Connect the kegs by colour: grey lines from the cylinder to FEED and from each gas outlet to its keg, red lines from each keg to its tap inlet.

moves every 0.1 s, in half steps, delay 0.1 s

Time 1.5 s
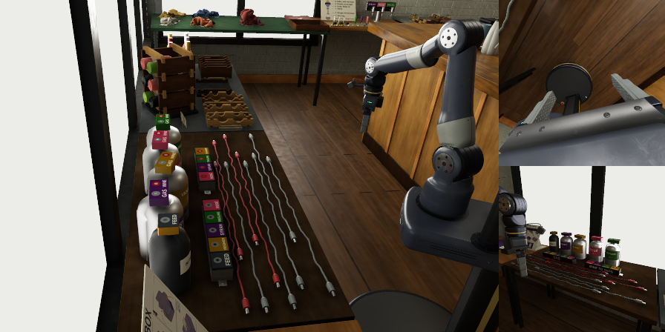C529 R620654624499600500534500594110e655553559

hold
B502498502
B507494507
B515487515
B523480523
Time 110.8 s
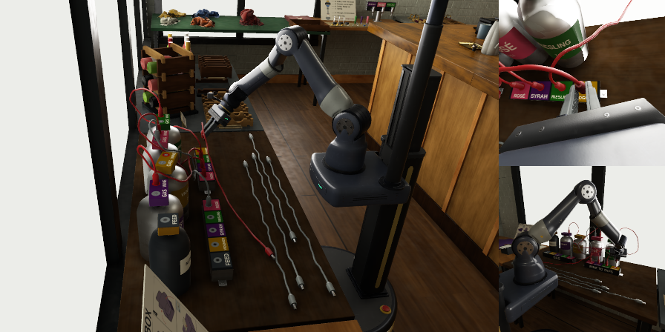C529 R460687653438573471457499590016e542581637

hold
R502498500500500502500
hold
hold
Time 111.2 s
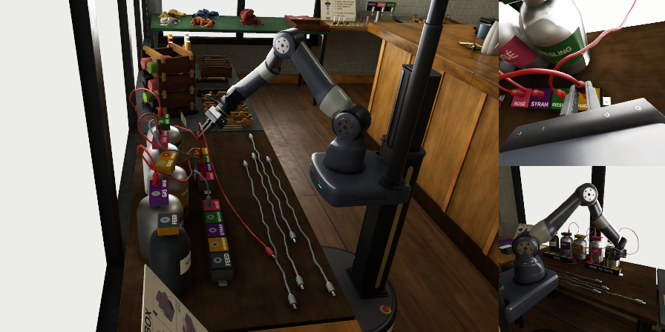C529 R457688651436570470457500590016e541583637

hold
R502514498
R502530498
R502538498
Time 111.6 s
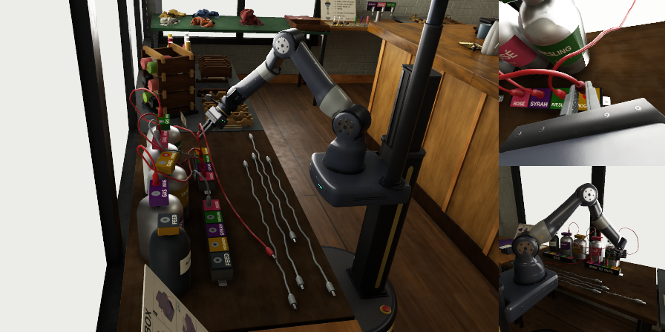C529 R457689651436570470458500591016e540583637

R500534498
R502526498
R502518498
R502516500
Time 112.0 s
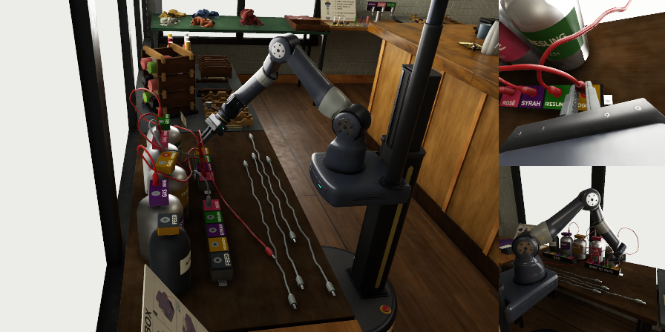C529 R457697651436570470457500590016e537588639

R500516500
hold
hold
hold
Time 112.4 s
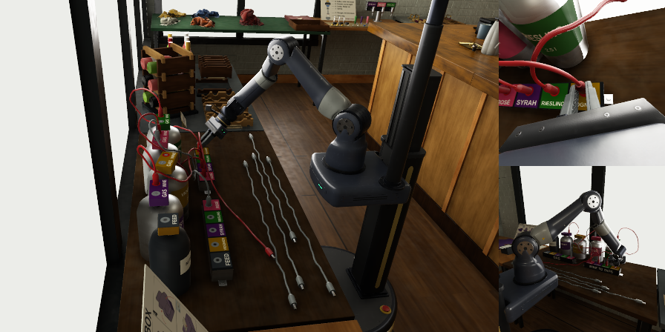C529 R457700651436570470457500591016e536590640

R500514498
R500524498
R500532498
R500534498
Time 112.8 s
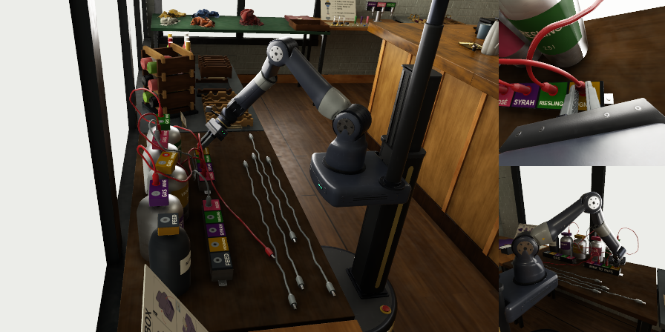C529 R457702651435569469457500590016e536592641

R500538498
R500536498
hold
R500534498
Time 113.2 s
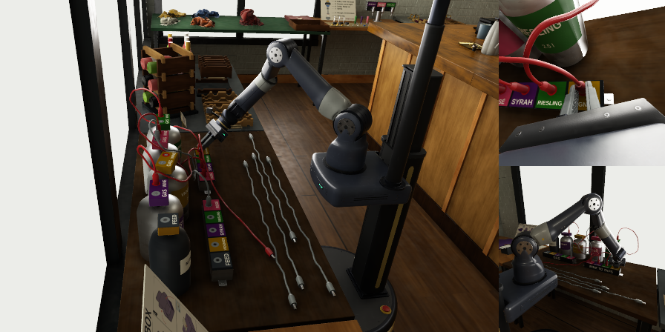C529 R457703651434568469457500590016e535593642

R500522498
R500508498
R500500498
R500496498
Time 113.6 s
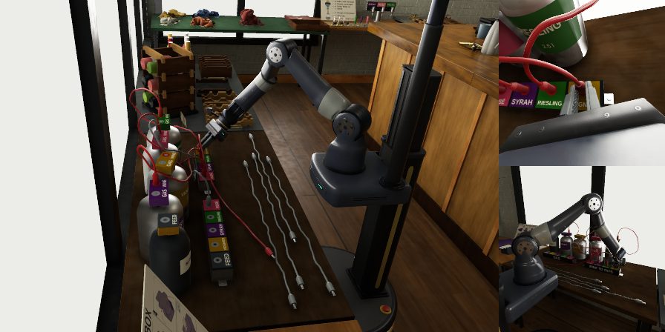C529 R457703651435569469457500590016e535592641

R500494498
hold
hold
R502498500
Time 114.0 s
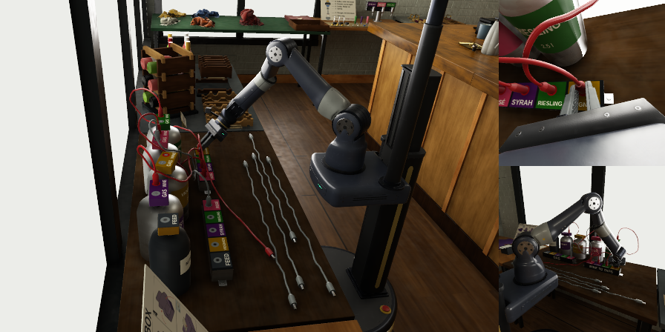C529 R457703651436571470458500591016e535592641

hold
hold
hold
R502498498500500500512
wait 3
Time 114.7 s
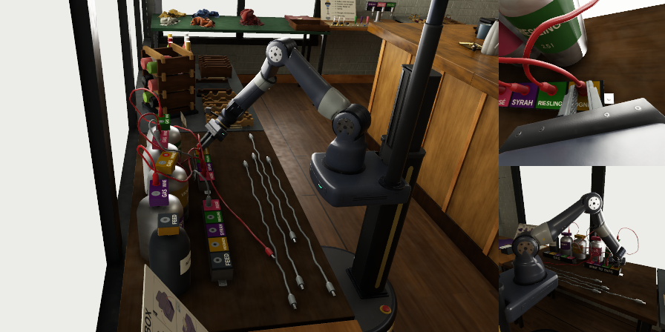C529 R457702651436571470458500591025e535592641

R508492502
R524474508
R542452507496504498500
R564436491484514492500
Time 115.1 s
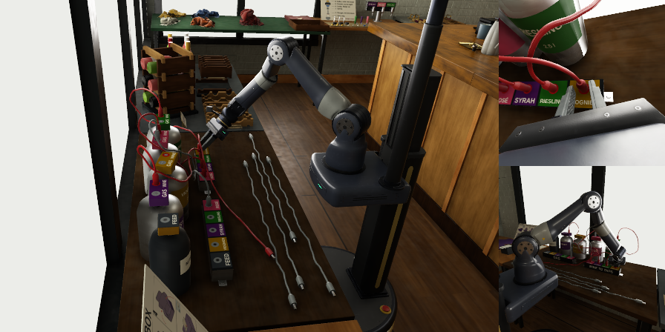C529 R459700652436570470458500591028e537589641

R576428469474522484500
R575432449466528480500
R569440439464532480500
R571440433462534477500
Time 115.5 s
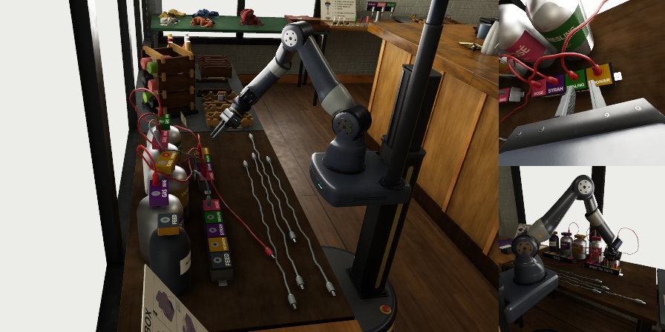C529 R474686646438571467473520594028e549574635

R571442429462534477500
R567448423462532475500
R557464413462528473500
R547484397460524469500
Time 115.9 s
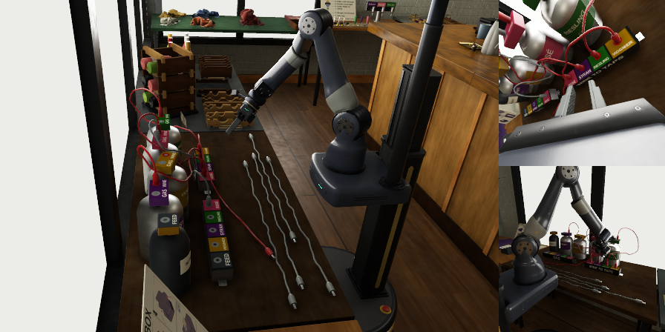C529 R488673631441572463502548588028e562561624

R538500386462518467500
R534506380462514463500
R534508376465512460500
R532508378469512460500
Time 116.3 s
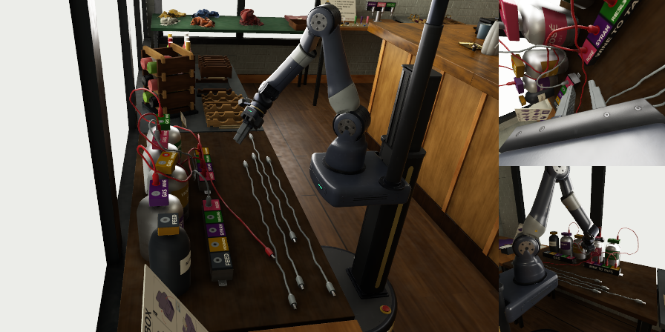C529 R497672607452572450529566569028e565557615

R534508376471510458500
R534510378475508456500
R534516378479504456500
R534526382485502456500
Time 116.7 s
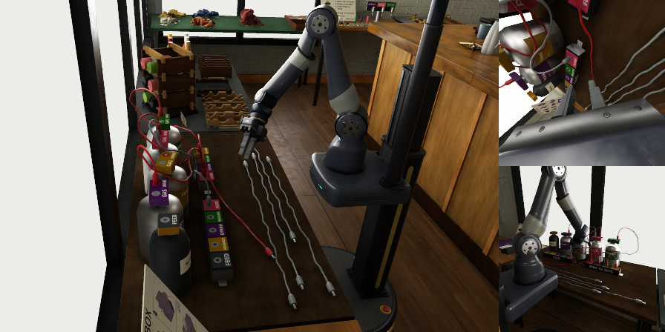C529 R504674580471573438556566551028e562557606

R532536386489500454500
R530542386493498454500
R530542386497498458500
R529542388499500460500
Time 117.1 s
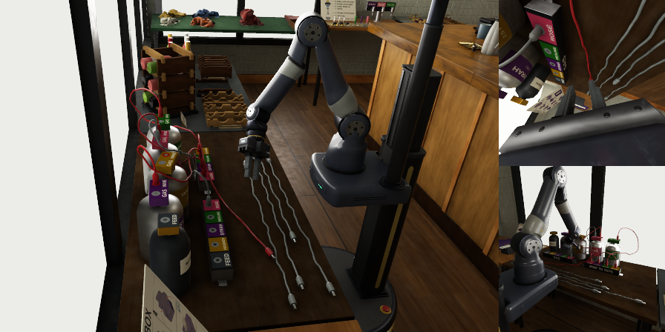C529 R511681554496573431576547545028e551562595

R529542390503500462500
R527542390504500464500
R527544394506500466500
R525550410508502470500
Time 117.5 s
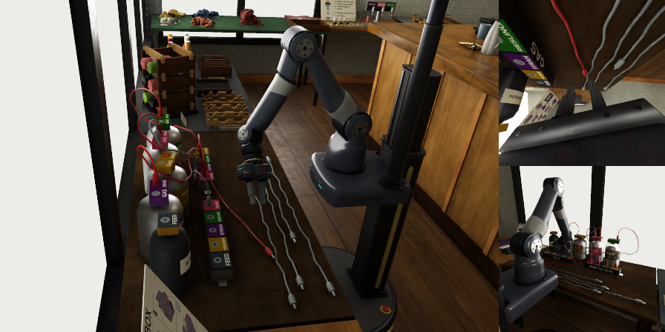C529 R518691529518572433586522546028e542571579

R521550432508502476500
R515544458506502482500
R508532478504502490500
R504516492500502496500
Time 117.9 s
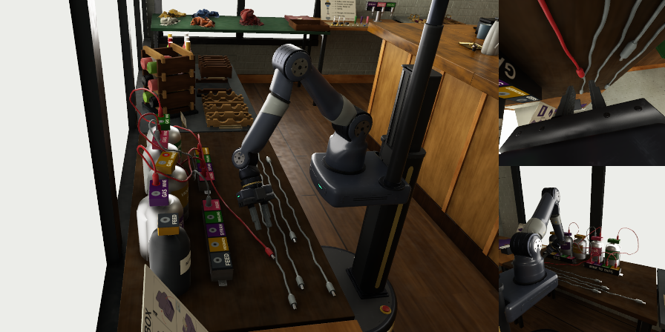C529 R523701513531571437589502546028e536582566

hold
hold
hold
hold
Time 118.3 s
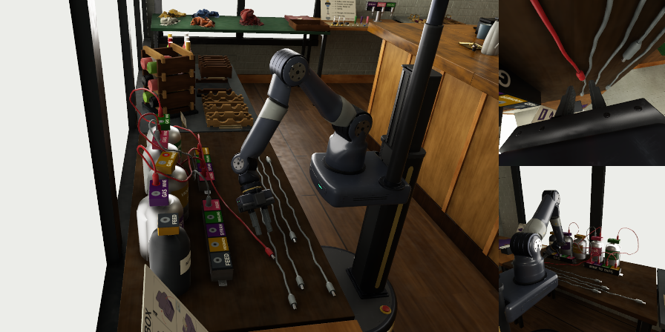C529 R523703512532571437589500545028e535584565

hold
R500498502
R498498504
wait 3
R506510486500498500497
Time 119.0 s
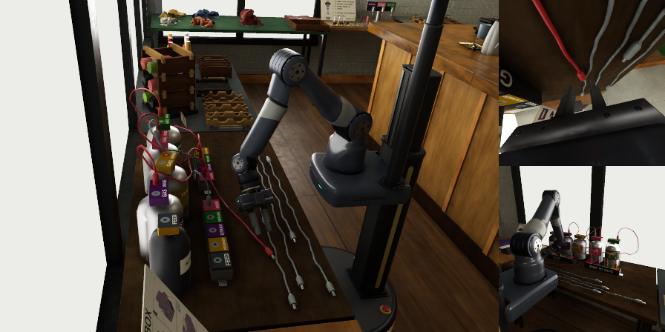C529 R523703512532571437589500545028e535584565

R510522468500496500500
R517534460
R521538460
R518530470
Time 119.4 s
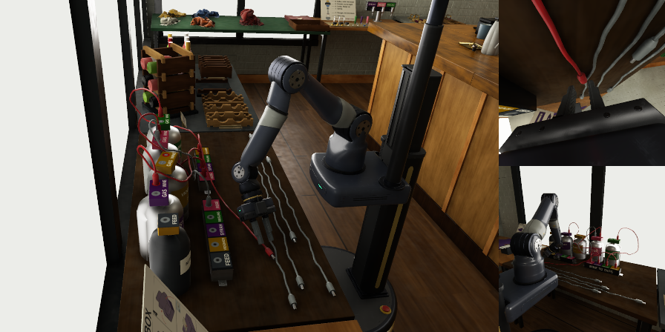C529 R525709505533571438588500547025e534588560

R510518482
R502508490
R496502494
R494502496
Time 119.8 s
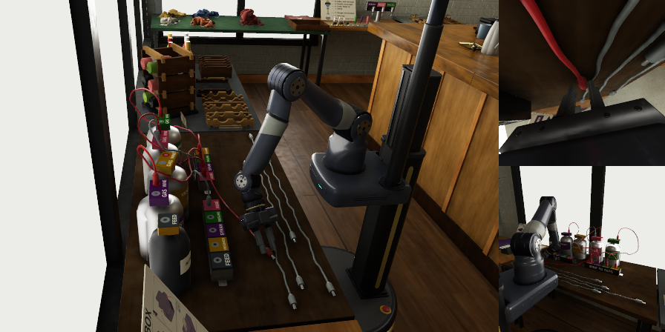C529 R527713501533571437589500547025e534592555

R496504498
R498508500
R500510502
R500506502
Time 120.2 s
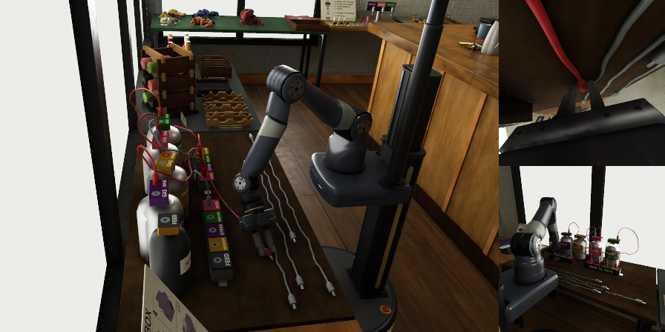C529 R526715500533571437588500547025e533594554

R500502502500500500475
hold
hold
hold
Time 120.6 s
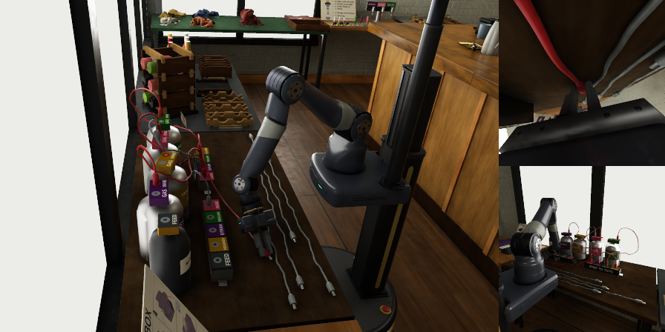C529 R525715500533570437589500546017e533595554

hold
hold
R502478508504496502500
R500452514510492504500
R490430526518486510500
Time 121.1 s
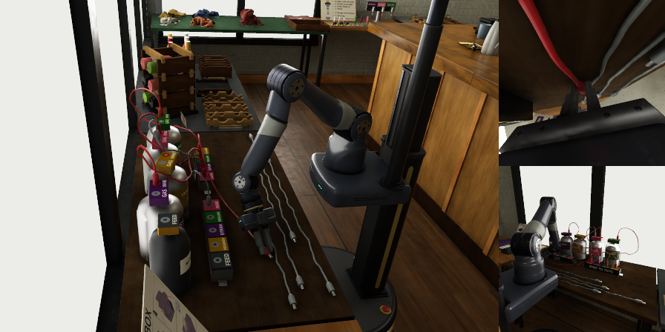C529 R525712501533572439588500548016e534593555

R477420540526478516500
R469420552530472522500
R465424560532468526500
R463426564534468528500
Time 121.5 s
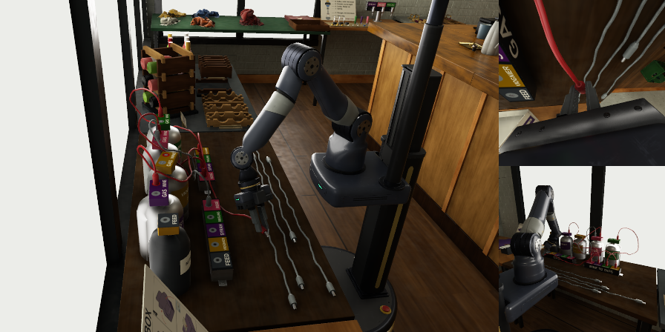C529 R520696510531586460578501563016e543578560

R463424564532468528500
R463424566530466530500
R461424565528466534500
R461422563526468536500
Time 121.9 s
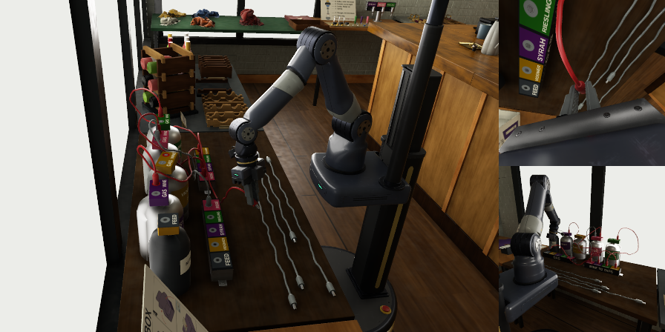C529 R512679524516598487560500580016e554567566

R463422564523468538500
R463424566521466538500
R461424563519466540500
R455426561517468540500
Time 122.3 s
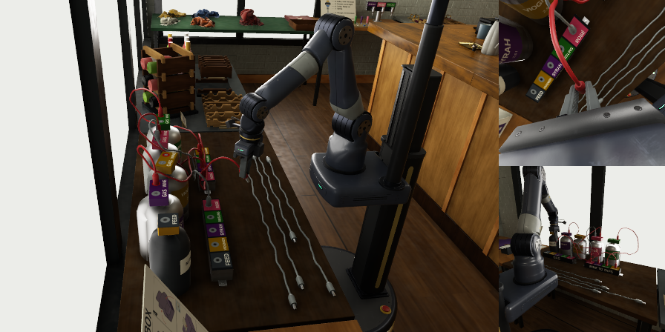C529 R503663537488599504539500592016e567558574

R443432557513468540500
R417446547509470538500
R392458537507472538500
R380468528506474536500
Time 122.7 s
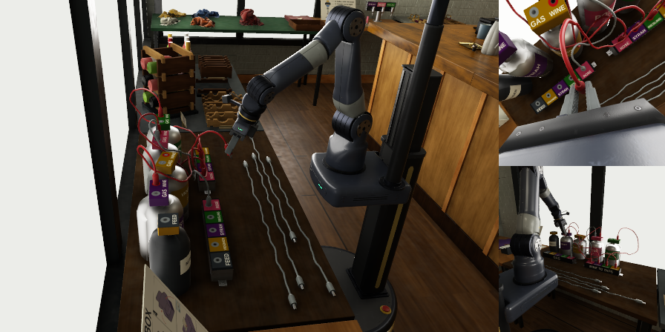C529 R488649548459591507516500599016e576553582

R376470526504474534500
R378474522502476532500
R378478518500478530500
R390488509498484522500
